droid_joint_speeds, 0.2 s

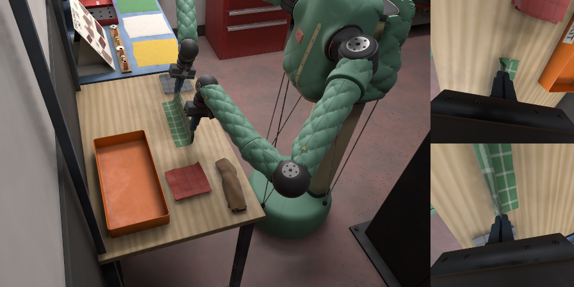R joints 103 46 -123 126 -113 63 -4, 654 -174 936, 25 0 -97, 97 0 25, 3. L joints 68 42 -82 124 58 -90 -10, 653 89 936, 25 0 -97, 97 1 25, 2. Torso joints 732. Base. Camera 967 1176 2011, -25 -65 -72, -95 31 5

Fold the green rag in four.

[-0.06, 0.01, -0.07, 0.11, -0.32, 0.00, 0.23, 1.00, -0.08, 0.03, -0.07, 0.12, -0.25, 0.05, 0.11, 1.00, 0.004, 0.000, 0.000, 0.00]
